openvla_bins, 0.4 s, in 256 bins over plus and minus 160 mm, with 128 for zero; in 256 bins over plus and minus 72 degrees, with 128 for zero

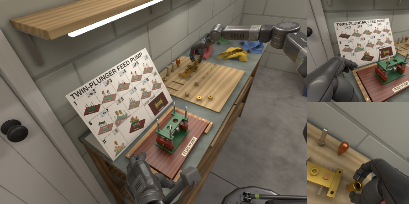R 276 -267 1133, 7 75 65, -68 -44 58, 28, tips 15 25 124, 24 69 125, 6 69 125, -10 40 66, -21 40 59. L 10 186 484, 36 22 91, 74 52 -42, 96, tips 15 12 123, 21 -106 124, 4 -106 125, -13 -107 122, -28 -104 102. Base. Camera 610, -8 -75 -65

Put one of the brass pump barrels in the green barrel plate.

128 128 128 128 128 128 49 128 129 128 128 124 128 128 126 128 128 128 128 128 128 128 128 128 128 128 128 128 255 128 128 128 128 128 128 128 128 128 128 128 128 128 128 128 128 128 128
